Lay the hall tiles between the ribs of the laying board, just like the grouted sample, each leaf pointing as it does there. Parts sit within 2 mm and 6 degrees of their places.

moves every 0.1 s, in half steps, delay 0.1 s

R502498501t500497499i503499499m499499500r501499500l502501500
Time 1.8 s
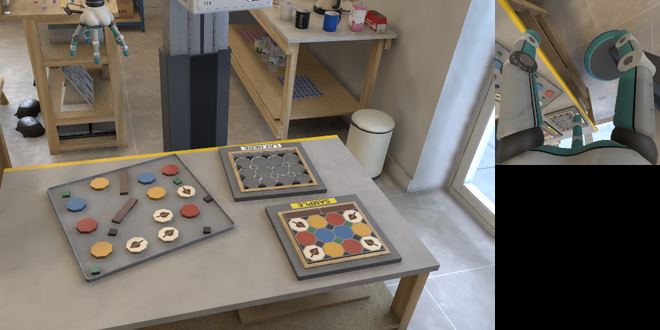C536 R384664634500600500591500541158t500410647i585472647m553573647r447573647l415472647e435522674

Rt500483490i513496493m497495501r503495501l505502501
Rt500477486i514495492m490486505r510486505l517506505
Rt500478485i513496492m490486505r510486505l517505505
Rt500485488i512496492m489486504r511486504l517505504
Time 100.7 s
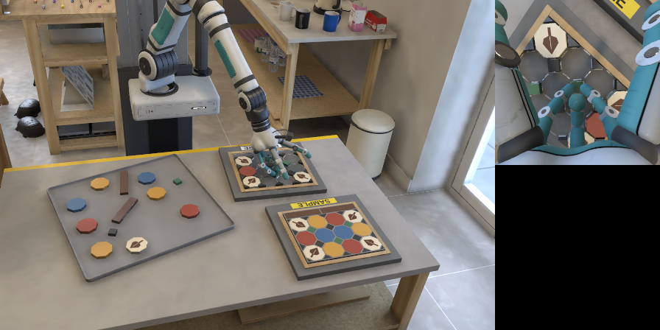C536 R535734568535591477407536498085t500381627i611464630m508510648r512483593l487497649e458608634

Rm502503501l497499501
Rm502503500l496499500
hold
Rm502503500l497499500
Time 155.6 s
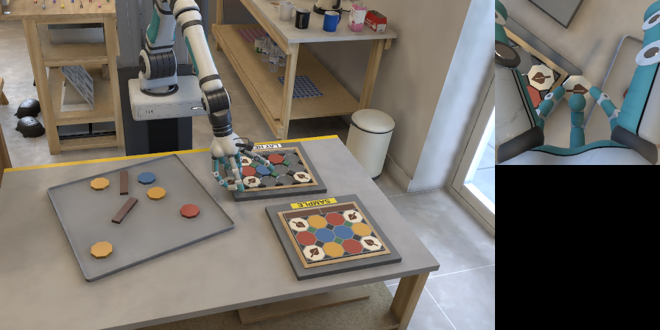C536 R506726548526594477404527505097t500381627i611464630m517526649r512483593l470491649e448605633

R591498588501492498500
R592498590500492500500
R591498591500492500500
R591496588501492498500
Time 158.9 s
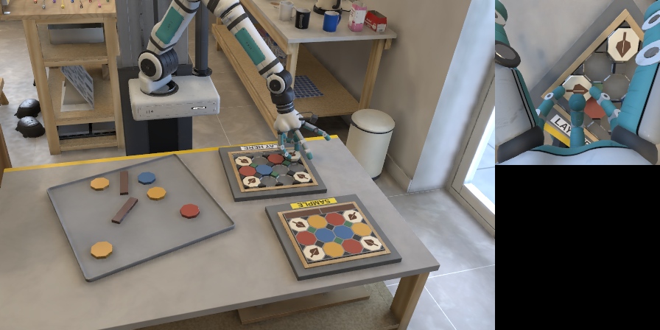C536 R554731593530593480405529492097t500381627i611464630m517526649r512483593l470491649e465608643

R499504502
R499500502
hold
R497498500
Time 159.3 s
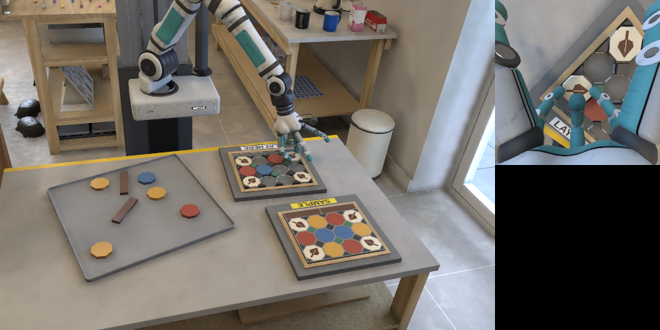C536 R554733593530593480405529492097t500381627i611464630m517526649r512483593l470491649e466609643

hold
Rm505506501l492498501
Rm506508500l491497500
hold
Rm505506499l492496499
Rl496498500
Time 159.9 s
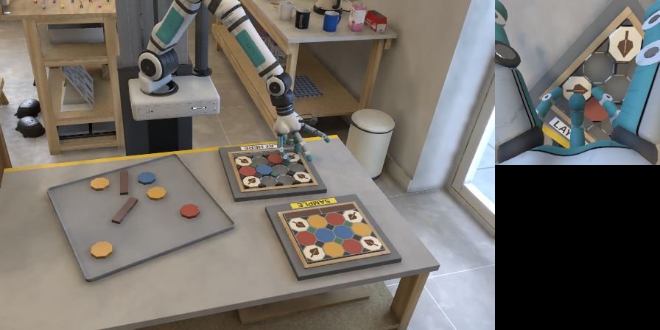C536 R554733593530593480405529492102t500381627i611464630m521531649r512483593l464489649e466609643

Rm501500500l500499500
Rm500499500l502500500
Rl502501499
Rl503501499
Rm499499499l503502498
Rm500499499l501500499
Rm501500499l499499499
Rm501501499
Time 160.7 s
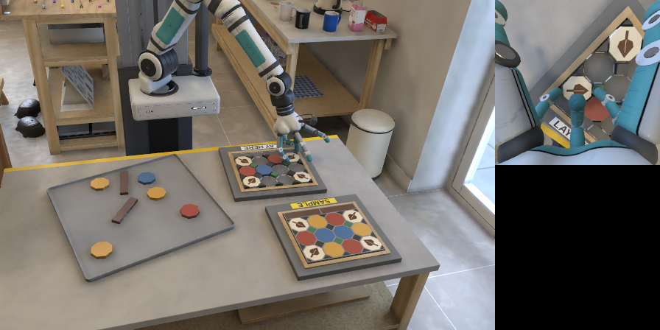C536 R554733593530593480405529492103t500381627i611464630m523532648r512483593l463488647e466609643

R499496502m501501499
R499484502l499500500
R494472498
R477478484500504500500
R457490468500508500500
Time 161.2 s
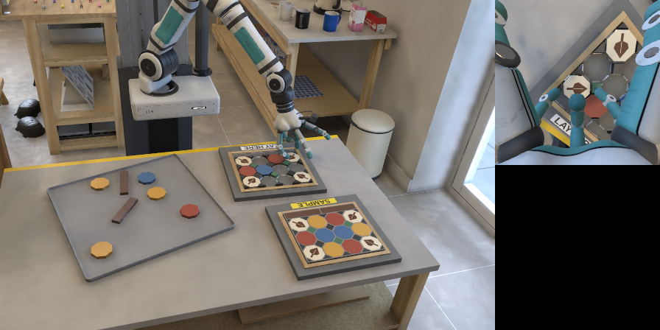C536 R552729591530593480405529493104t500381627i611464630m524533647r512483593l462488647e463607643

R436494446500514500500
R417496431500518500500
R406498422502520501500
R405498421500520503500
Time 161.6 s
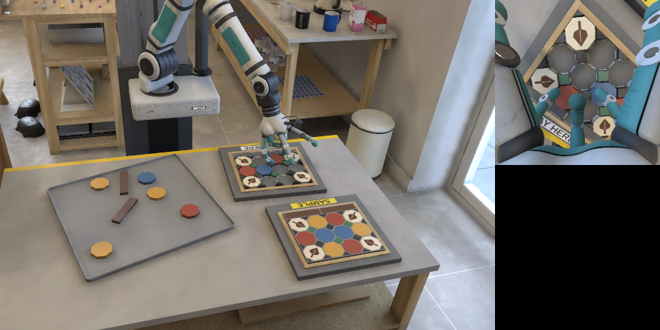C536 R535729577527593477405529505104t500381627i611464630m524533647r512483593l462488647e456605640

R405498421499522502500
R405498423499522502500
R405498423500522500500
R405498421500522500500
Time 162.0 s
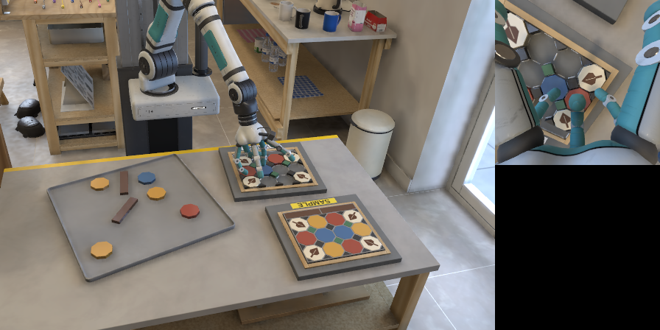C536 R517729561523594474406529519104t500381627i611464630m524533647r512483593l462488647e451605637

R405498421499522502500
R406498422499522502500
R406498422500520503500
R405498421500520503500
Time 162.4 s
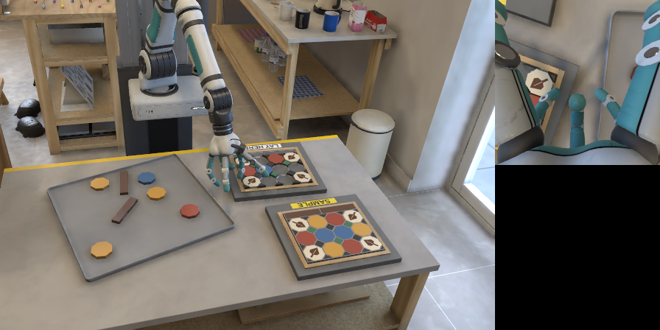C536 R496729543519594471411529534104t500381627i611464630m524533647r512483593l462488647e446605632

R407502425499520502500
R413506430499518502500
R427514441500514500500
R444518455500510500500
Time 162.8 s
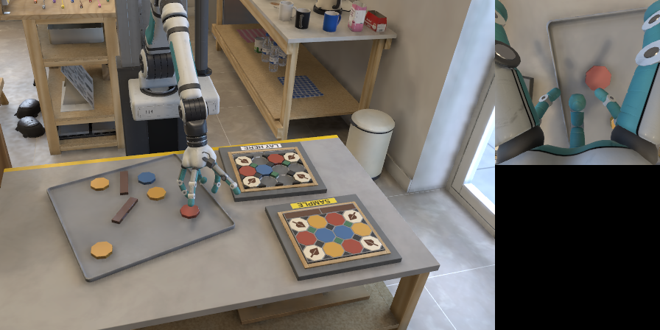C536 R476730527514594469416528547104t500381627i611464630m524533647r512483593l462488647e442608624

R464518471499506502500
R478514485499504502500
R491508495
hold
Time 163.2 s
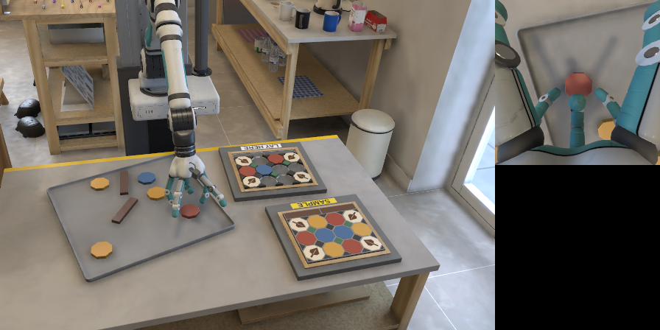C536 R469734521512594469418527550104t500381627i611464630m524533647r512483593l462488647e440611617

R499498502
hold
hold
R498506499
R500514497
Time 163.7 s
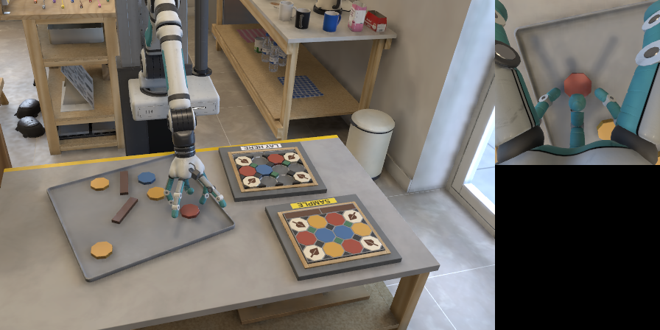C536 R469734521512594468418527550104t500381627i611464630m524533647r512483593l462488647e440611617

R500516497498502499500
R500512500
R497506503500500500500
hold
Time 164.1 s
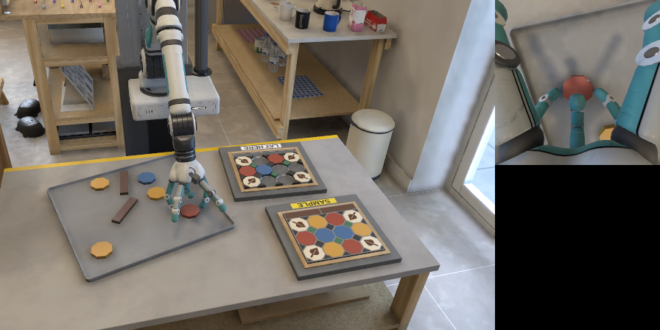C536 R469738520512594468418528551104t500381627i611464630m524533647r512483593l462488647e441613615

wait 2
Rm495493501l509503501
hold
Rm495492500l509503500
Rm495492499l508502499
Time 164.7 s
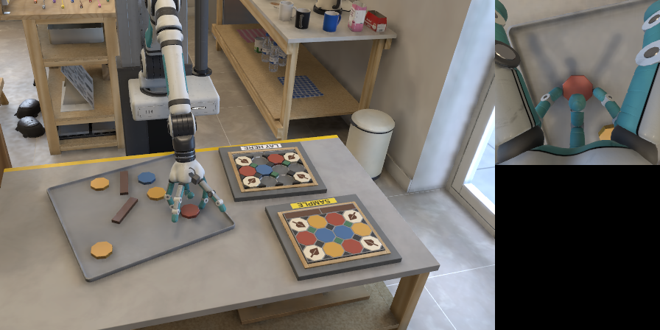C536 R469738520512594468418528551101t500381627i611464630m521529648r512483593l467489648e441613615

Rm493490498l511503497
Rm492490497l513504496
Rm491490496l514506495
Rm488489494l514508494
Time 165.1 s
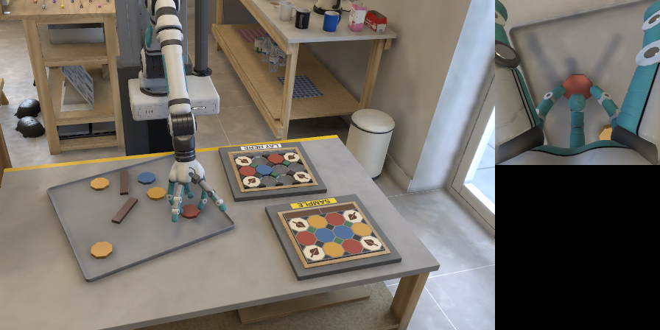C536 R469738520512594468418528551097t500381627i611464630m520524648r512483593l472489648e441613615

Rm486490494l513511494
Rm485491494l513513494
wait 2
R499488502
R502472504
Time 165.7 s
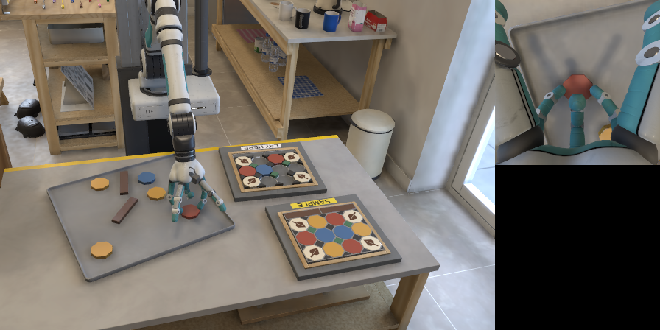C536 R469737520512594468418528551097t500381627i611464630m519525649r512483593l472490649e441613615

R523458513500494500500
R546454526500488500500
R576462543500482500500
R597472555500476500500
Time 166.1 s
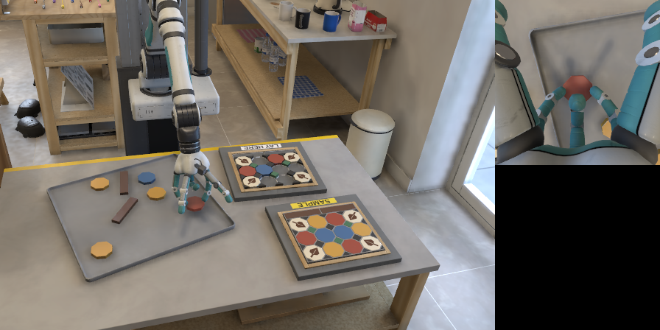C536 R477729524514594469415528546098t500381627i611464630m518526649r512483593l470493649e442609622

R608484561500472500500
R609492562501472498500
R609496562501472498500
R610496561500472497500
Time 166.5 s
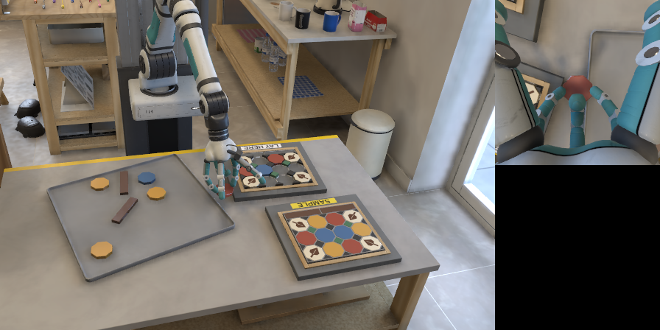C536 R501726538519594473408527527098t500381627i611464630m518526649r512483593l470493649e449608628

R610498561500472497500
R608498561501472498500
R605500561500474500500
R599500556500476500500
